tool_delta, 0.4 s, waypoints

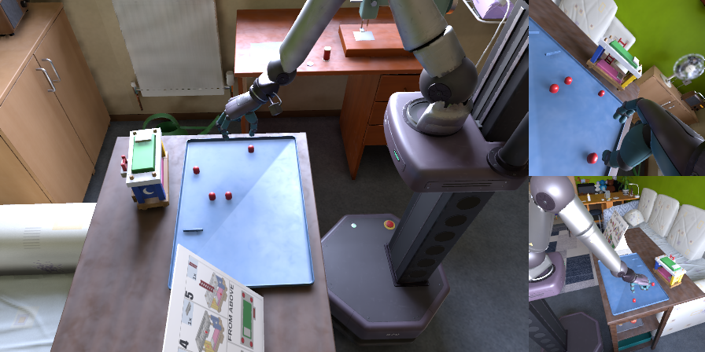R -80 780 800, -5 100 4, -99 -4 -13, 59, tips 15 10 124, 23 84 125, 6 84 125, -10 40 66, -21 39 60. Base. Camera 872, -1 77 63, 100 1 0

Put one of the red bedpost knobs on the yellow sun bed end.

R490461532500505500501t500499500i500500500m500500500r500500500l500500500 B500500500
